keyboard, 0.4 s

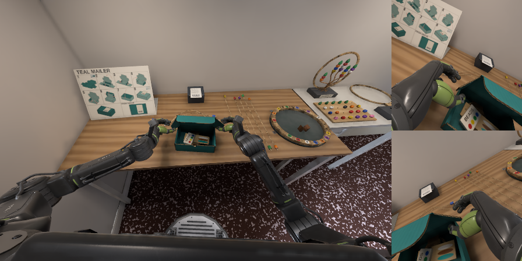R 127 488 446, -66 55 52, 63 1 78, 37, tips 15 21 124, 24 73 125, 6 73 125, -10 40 66, -21 39 60. L -124 487 434, 65 53 54, 64 0 -77, 37, tips 15 -21 124, 23 -73 125, 7 -73 126, -10 -40 67, -22 -39 59. Base. Head 2 50. Camera 1416, 0 77 64, 100 0 0

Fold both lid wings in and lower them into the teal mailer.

R> x1 L> d11 f3 w12
